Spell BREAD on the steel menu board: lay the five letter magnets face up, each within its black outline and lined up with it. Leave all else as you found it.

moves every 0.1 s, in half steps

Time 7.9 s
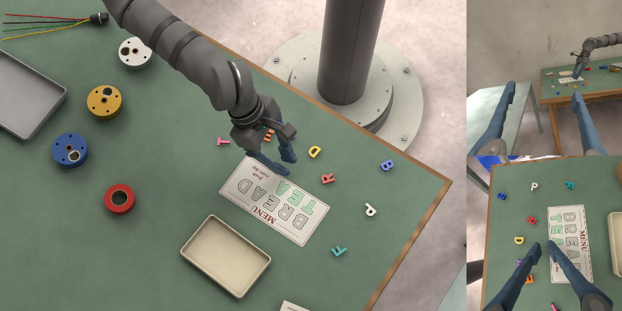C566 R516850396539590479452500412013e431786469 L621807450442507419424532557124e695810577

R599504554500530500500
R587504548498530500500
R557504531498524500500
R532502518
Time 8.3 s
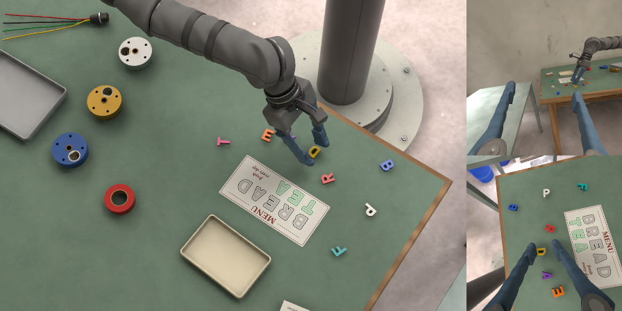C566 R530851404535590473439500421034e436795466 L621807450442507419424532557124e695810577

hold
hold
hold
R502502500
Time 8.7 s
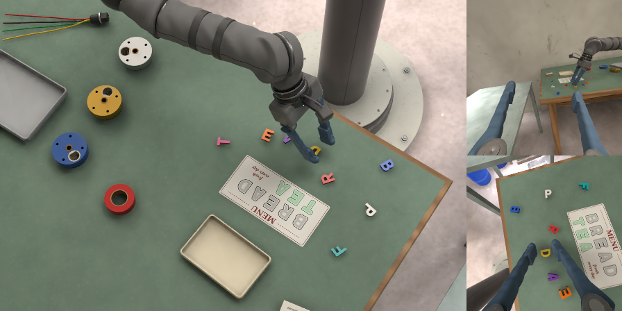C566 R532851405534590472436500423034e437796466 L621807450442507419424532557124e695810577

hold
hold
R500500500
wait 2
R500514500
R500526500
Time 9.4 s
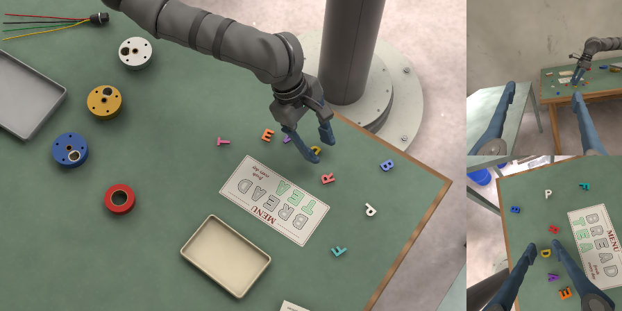C566 R532852405534590472437500423034e438797466 L621807450442507419424532557124e695810577

R500534500
R500530500500502498500
R500520500
R500512500
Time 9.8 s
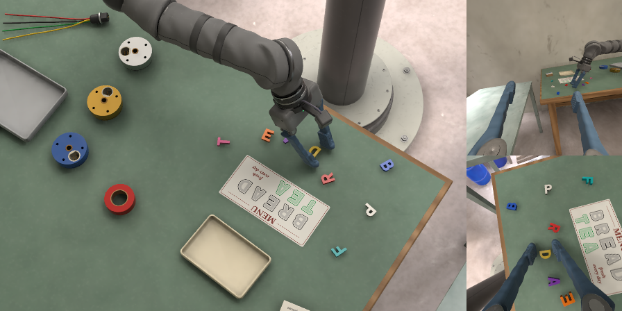C566 R532857405535589471436500423034e438799467 L621807450442507419424532557124e695810577

R500506500500500500500
hold
R500504500500500502490
R500504500500500500490
R500504500500500500490
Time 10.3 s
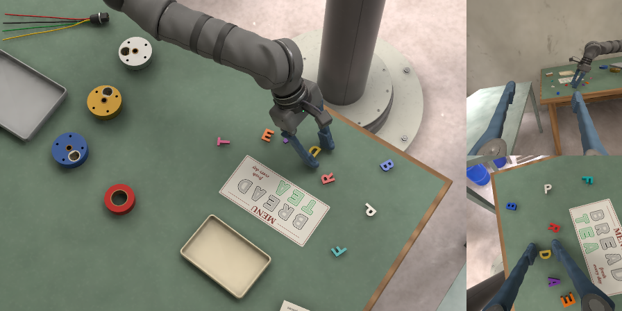C566 R532857405534589471436500423028e438799467 L621807450442507419424532557124e695810577

R500504498500500500492
hold
hold
R500504498500500500494
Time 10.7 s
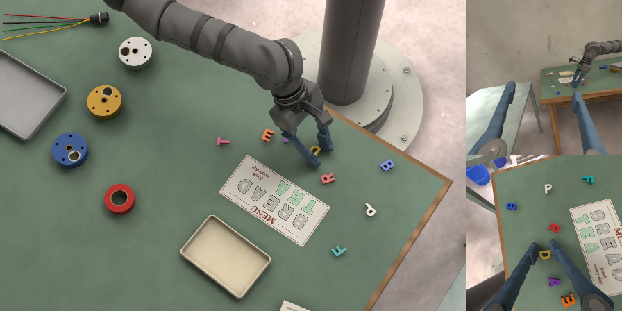C566 R532857405535589471436500423024e438799467 L621807450442507419424532557124e695810577

hold
R500504500
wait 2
R496490493500500500490
R491476486500498500500
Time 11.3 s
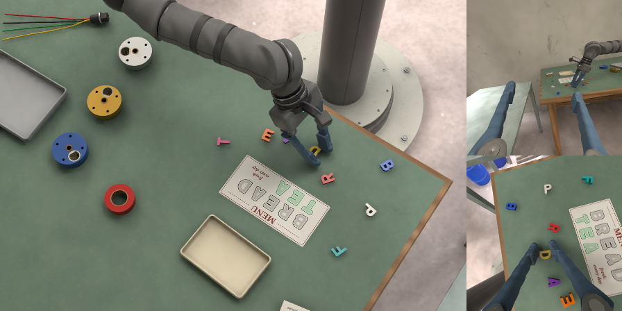C566 R532856404535589471436500423023e438799467 L621807450442507419424532557124e695810577

R473464469500496500500
R451464457
R422474448500494500500
R402486448500494500500e462438522
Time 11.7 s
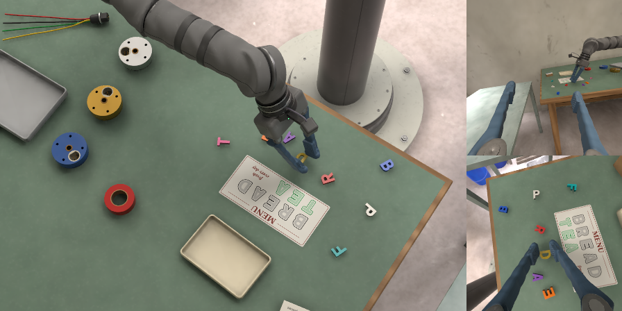C566 R523851398535589472438500421023e435793467 L621807450442507419424532557124e695810577

R393494454500494500500
R390500459500494500500
R398506459500494500500
R411514461500494500500
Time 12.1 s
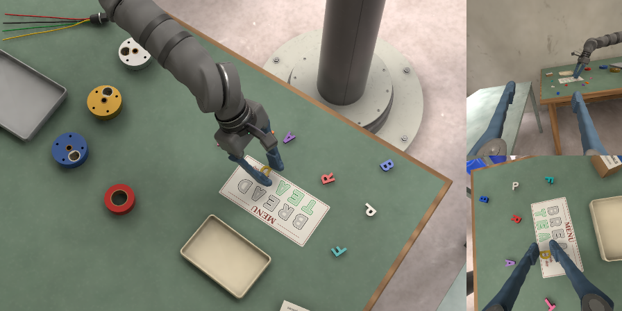C566 R505852391537589474441501419023e429782471 L621807450442507419424532557124e696809577

R432516465
R450514475498496500500
R470508484
R484506493
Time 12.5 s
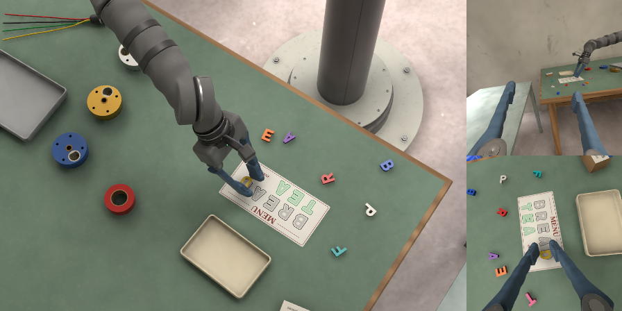C566 R498854387537589474443500418023e428779472 L621807450442507419424532557124e695810577

hold
hold
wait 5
R500504498
R500510498
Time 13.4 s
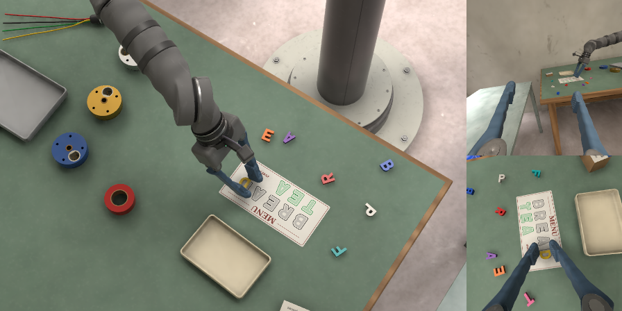C566 R497854387537589474443500418023e428779472 L621807450442507419424532557124e695810577

R500514498502502500500
R500512500
R500508500
R500506500500500500510
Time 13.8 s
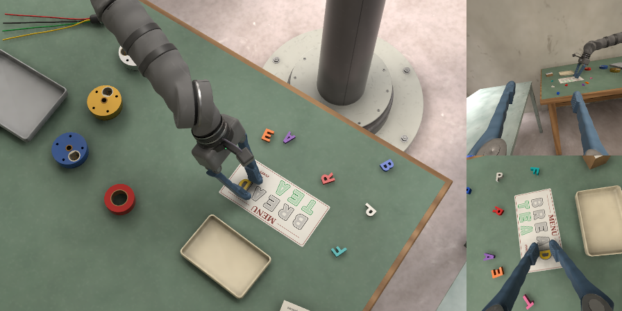C566 R497856387537589475442501418023e428781472 L621807450442507419424532557124e695810577

R500504500500500500507
hold
hold
hold
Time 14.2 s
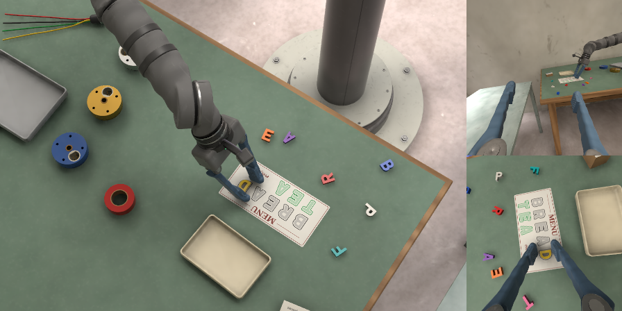C566 R497856387537589475442501418030e428781472 L621807450442507419424532557124e695810577

hold
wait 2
R500488502
R503474504
R516462519500502500500
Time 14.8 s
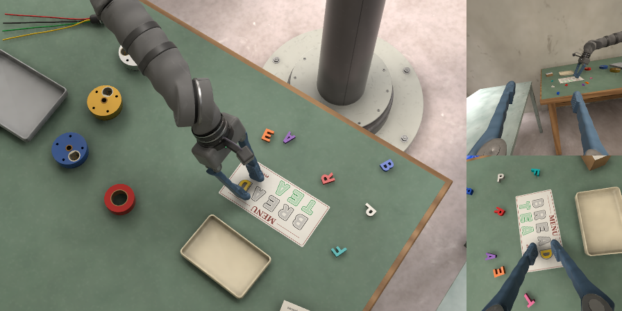C566 R497854387537589475442501418030e428780472 L621807450442507419424532557124e695810577

R533460542500506500504
R557466572500510500500
R576478593500512502500
R584494603500514500500
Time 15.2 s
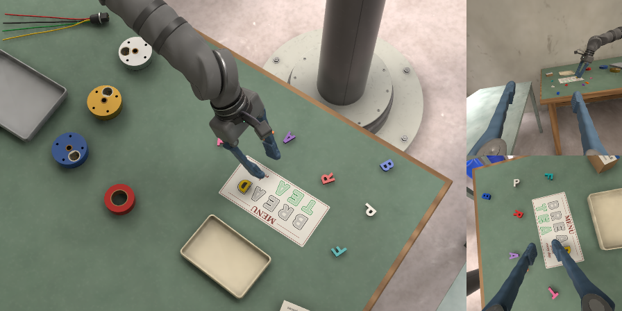C566 R507849398535590472438500422034e426770473 L621807450442507419424532557124e695810577

R580508602502514500500
R564512583502512498500
R547512560502510498500
R528508535500508500500
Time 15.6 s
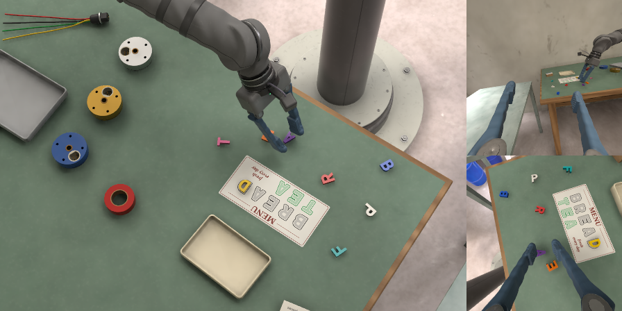C566 R517851411533590470432500426034e426772473 L621807450442507419424532557124e695810577

R514506520
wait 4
R500500500
hold
hold
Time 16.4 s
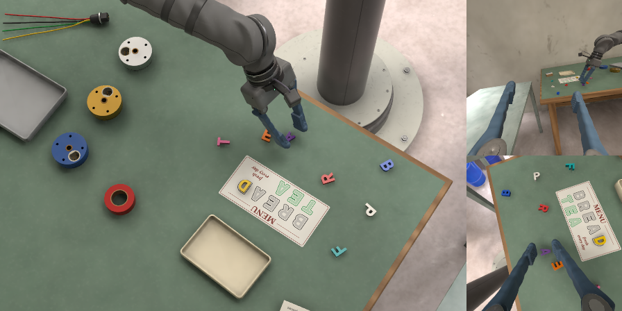C566 R518851413532590470431500427034e426775474 L621807450442507419424532557124e695810577

R500514500
R500526500
R500532500
R500528500
